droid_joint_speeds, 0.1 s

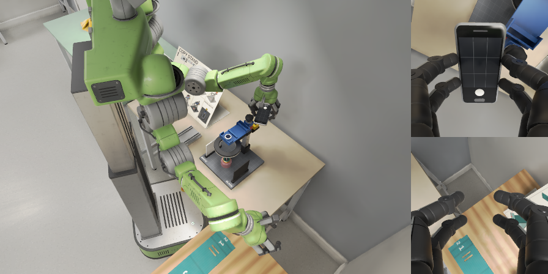R joints 75 -37 88 69 79 -125 82, 319 -550 356, 60 -11 -79, -17 -99 0, 36, tips 19 -26 146, 18 26 146, -18 26 147, -18 -26 147. L joints -29 8 61 52 68 -158 60, 516 -38 322, 7 -1 -100, -79 60 -7, 53, tips 18 35 146, 18 -34 146, -18 -33 146, -18 35 146. Torso joints 815. Base. Camera 58 -767 1203, 16 60 -79, 97 -26 0

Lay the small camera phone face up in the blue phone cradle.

[-0.01, 0.00, 0.00, 0.00, -0.01, 0.00, 0.00, 0.72, 0.000, 0.000, 0.000, 0.000, 0.000, 0.000, 0.000, 0.000, 0.000, 0.000, 0.000, 0.000, -0.32, -0.70, 0.66, 0.05, 0.22, -0.20, -0.07, 0.70, 0.000, 0.000, 0.000, 0.000, 0.000, 0.000, 0.000, 0.000, 0.000, 0.000, 0.000, 0.000, 0.000, 0.000, 0.000, 0.00]
